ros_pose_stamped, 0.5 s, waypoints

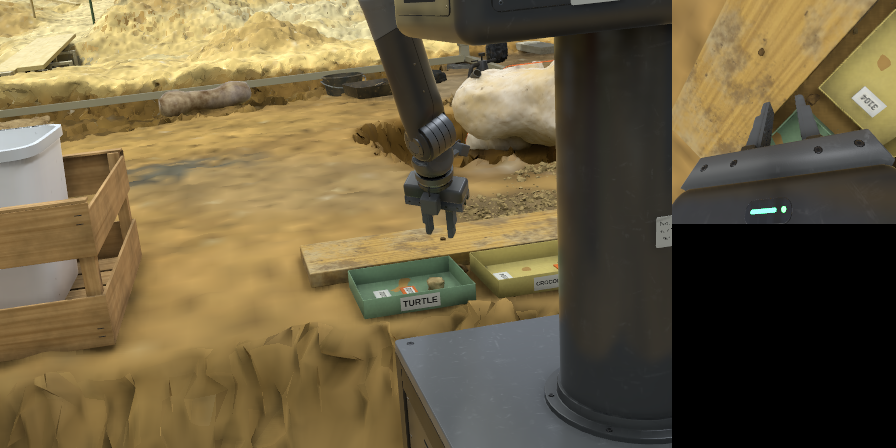R 624 50 87, 42 -15 -89, -56 -82 -12, 33. Camera -752 417 531, 95 -12 -28, -15 -98 -10
pose: {position: {x: 0.6237, y: 0.0498, z: 0.0872}, orientation: {x: 0.926, y: -0.298, z: 0.229, w: 0.007}}
gripper: {position: 0.0326}

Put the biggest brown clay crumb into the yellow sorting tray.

pose: {position: {x: 0.6070, y: 0.0292, z: 0.0793}, orientation: {x: 0.834, y: -0.544, z: 0.095, w: 0.003}}
